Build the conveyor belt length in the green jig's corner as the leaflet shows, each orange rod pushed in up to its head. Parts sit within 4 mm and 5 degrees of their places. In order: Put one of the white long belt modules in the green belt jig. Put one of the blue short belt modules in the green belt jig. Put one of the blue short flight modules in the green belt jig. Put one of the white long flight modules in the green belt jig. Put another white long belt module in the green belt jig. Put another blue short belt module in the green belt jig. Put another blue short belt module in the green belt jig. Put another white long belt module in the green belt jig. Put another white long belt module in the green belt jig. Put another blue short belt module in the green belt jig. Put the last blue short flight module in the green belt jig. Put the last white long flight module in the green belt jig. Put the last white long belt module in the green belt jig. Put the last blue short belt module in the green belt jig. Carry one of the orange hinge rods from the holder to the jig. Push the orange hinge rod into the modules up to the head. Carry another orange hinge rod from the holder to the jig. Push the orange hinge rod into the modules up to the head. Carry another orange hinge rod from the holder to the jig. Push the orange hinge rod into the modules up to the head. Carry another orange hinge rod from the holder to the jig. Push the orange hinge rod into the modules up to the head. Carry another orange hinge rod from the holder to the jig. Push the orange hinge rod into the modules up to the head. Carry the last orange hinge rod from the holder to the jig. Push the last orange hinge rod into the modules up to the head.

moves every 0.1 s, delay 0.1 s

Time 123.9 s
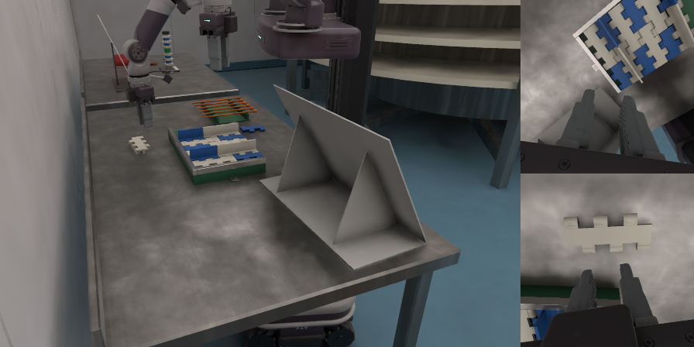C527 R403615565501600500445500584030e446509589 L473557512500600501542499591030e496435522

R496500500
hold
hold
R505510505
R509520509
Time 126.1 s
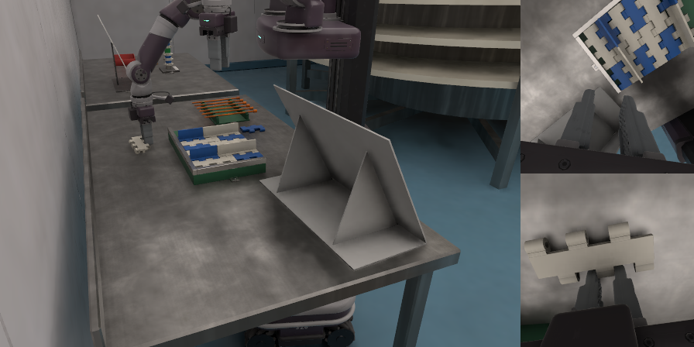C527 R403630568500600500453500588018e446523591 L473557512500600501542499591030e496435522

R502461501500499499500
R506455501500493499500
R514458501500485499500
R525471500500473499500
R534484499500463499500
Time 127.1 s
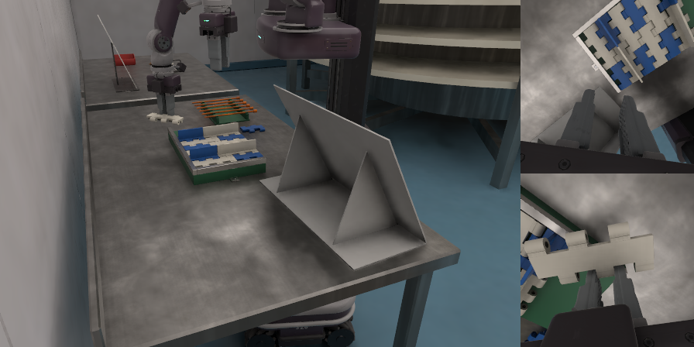C527 R424608567500600500403500525018e453490587 L473557512500600501542499591030e496435522

R537499499500460500500
R528499500500469500500
R519499500500479500500
R510499500500490499500
hold
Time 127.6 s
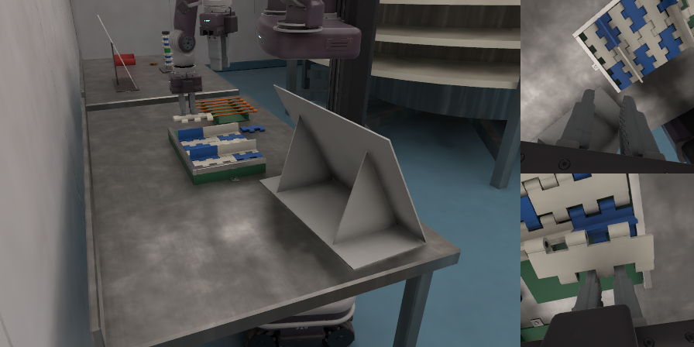C527 R439608566499600500406500467018e459485582 L473557512500600501542499591030e496436522

hold
hold
R499505507
R496512514
R493519521
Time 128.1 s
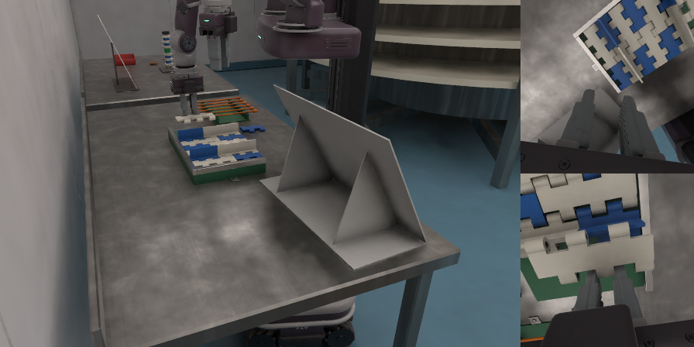C527 R440608567500600500408500462018e459486582 L473557512500600501542499591030e496435522

R491522523
R492524521
R493522514
R497517505
R501512497
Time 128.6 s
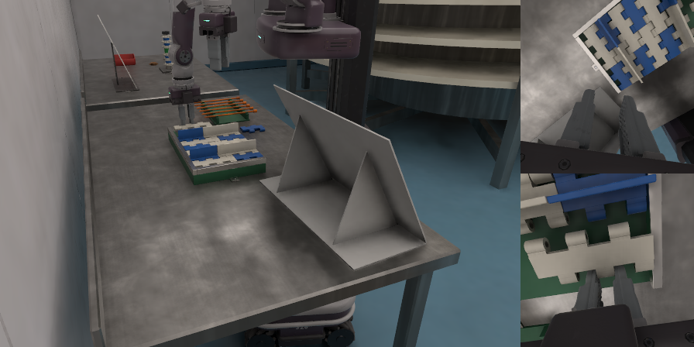C527 R436620576501600500408501462018e453496587 L473557512500600501542499591030e496435522

R503506492
R504502490
R504499490
R504499492
hold
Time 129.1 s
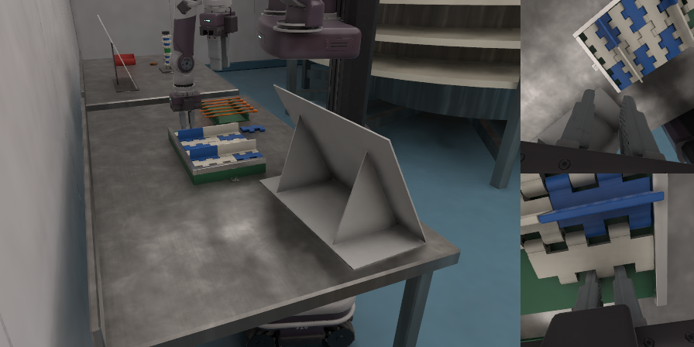C527 R437624573500600500408500462018e454500585 L473557512500600501542499591030e496435522

R501499499
hold
hold
hold
R500499500499500501510
R500499500499500501509
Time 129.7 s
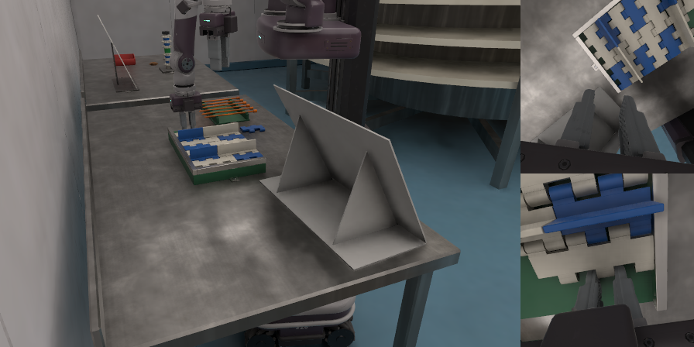C527 R437624572501600500408501462018e454500584 L473557512500600501542499591030e496436522

R501499501500500500500
hold
R501495501
R501486501
R501473504500501500500
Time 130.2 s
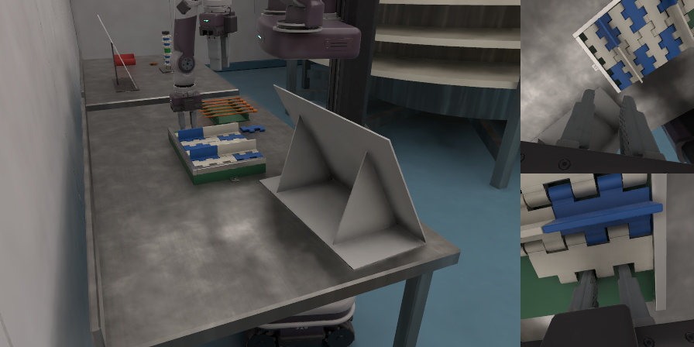C527 R437623571500600500408500462027e454499584 L473557512500600501542499591030e496436522

R502462510500502500500
R504464525500504500500
R506478545500508500500
R508492560500511499503
R509498567500512499500
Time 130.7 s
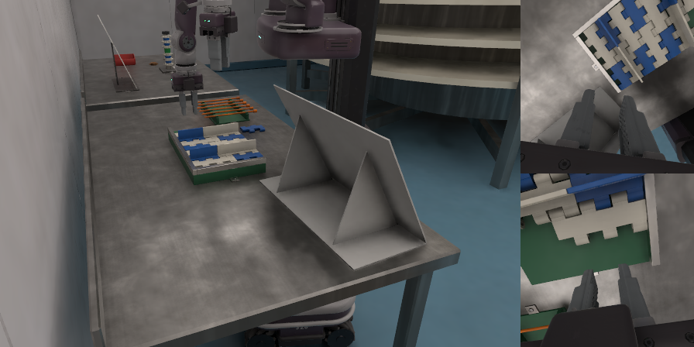C527 R438609581499600500405499468027e455484591 L473557512500600501542499591030e496436522

R509500568501512500500
R509500567501511500500e496498552 Le499500500
R509500557500510500500e502500548 Le498500500
R508500541500507500500e505501536 Le497500500
R505501524500504500500e502501521
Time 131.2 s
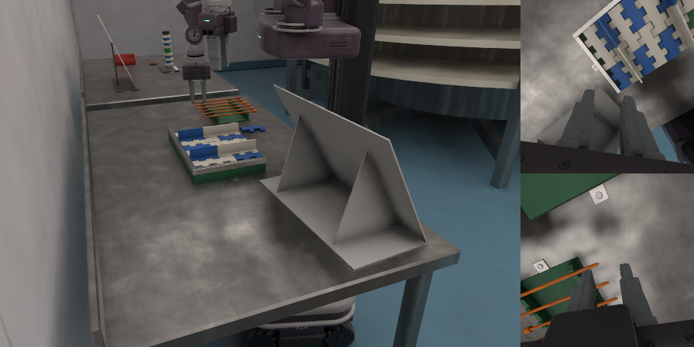C527 R441608614500600500401500487030e451482616 L473557512500600501542499591030e496435522

R503500510e501501509
Re501501503
hold
hold
hold
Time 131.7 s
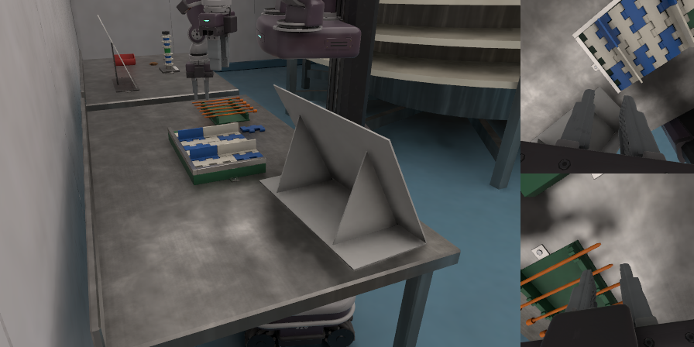C527 R442609620500600500400500491030e452482621 L473557512500600501542499591030e495435522

Re494500500 Le500500500
B493500505
B481501515
B466501526
B454501535
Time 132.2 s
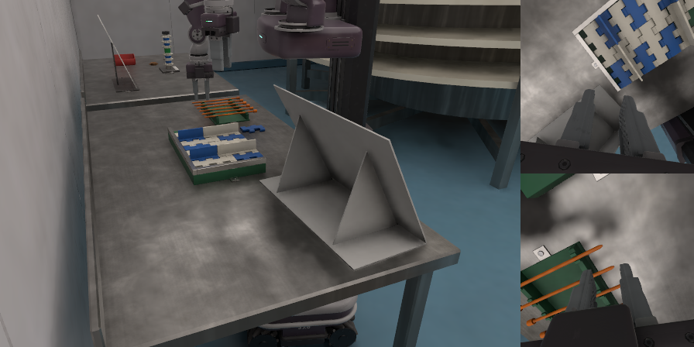C527 R444609619500600500401500489030e453482620 L476558512501600501540499592030e500435522

B444500542
B438500547
B435500549
B436500549
B441500545
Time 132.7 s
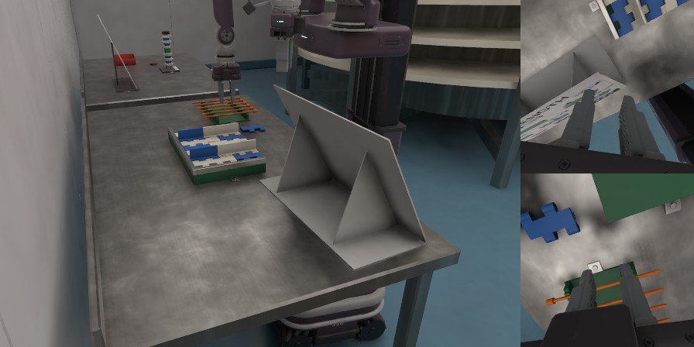C527 R470608608500600500403500474030e477482610 L518557507500600501526499597030e538435521

B449501539
B459501531
B472501522
R497501500 B486500511
hold
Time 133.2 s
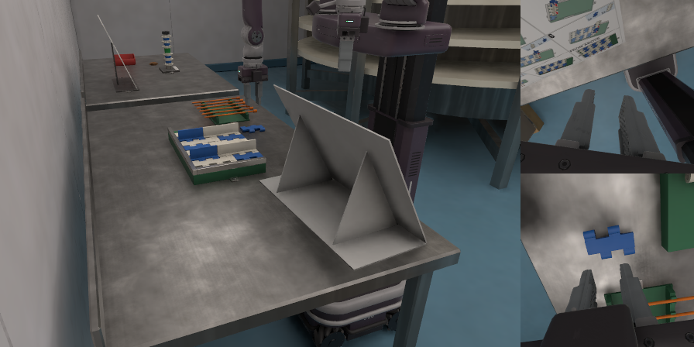C527 R492608602499600500408499462030e498482605 L552557508499600501513499599030e570435524

hold
hold
hold
hold
hold
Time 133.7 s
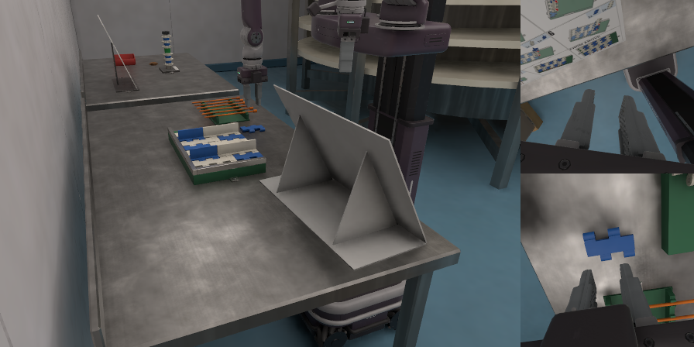C527 R490609602500600500408500461030e499482605 L551557508500600501512499599030e571435524

hold
hold
R498509504
R498519508e488519503
R497530512e483530504
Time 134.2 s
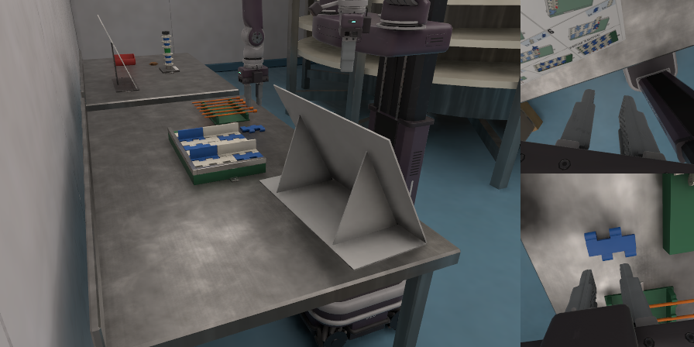C527 R491610602500600500408500461030e498483606 L552557508500600501512499599030e571435524

R496536513
R497535511500500500500
R498529507
R499522503
R501516501
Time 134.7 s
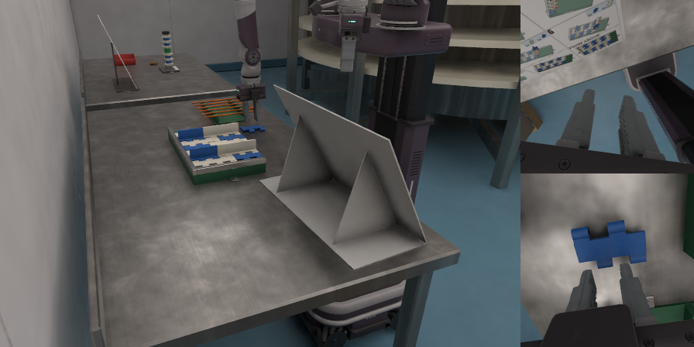C527 R489625607501600500408501461030e491500608 L552557508500600501513499599030e571435525

R501509500
hold
hold
hold
hold
R501499501500501500470
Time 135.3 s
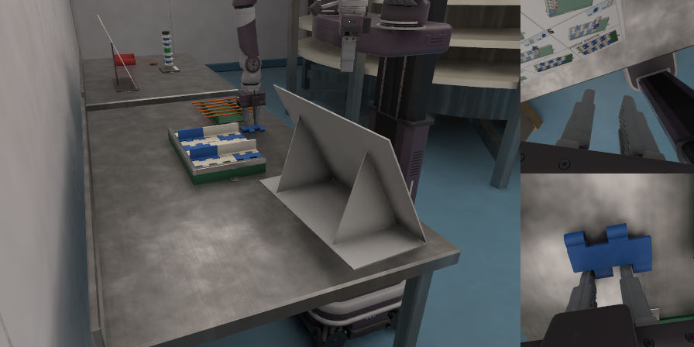C527 R489632608500600500408500461030e491505608 L552557508500600501512499599030e571435524

hold
R501499500500500500500
hold
hold
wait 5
R501491500
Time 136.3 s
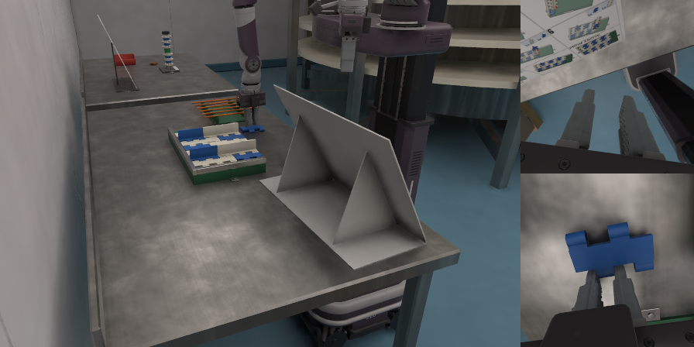C527 R489632608500600500408500462018e491505608 L552557508500600501513499599030e571435524

R501480500
R501467500
R500459499
R495456493
R488460484
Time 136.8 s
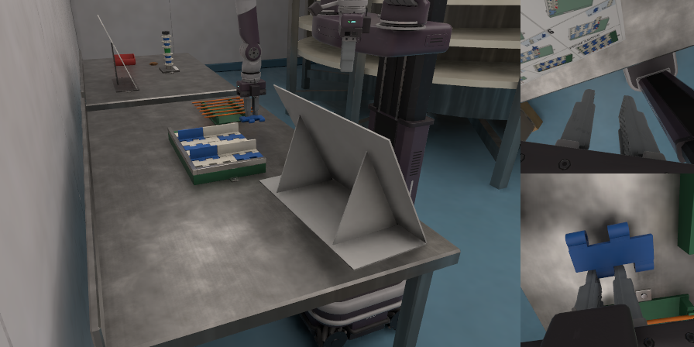C527 R489620607500600500408500462018e493493609 L552557508500600501512499599030e571435524

R477474469
R468489456
R463497449
R464498450
R473499460
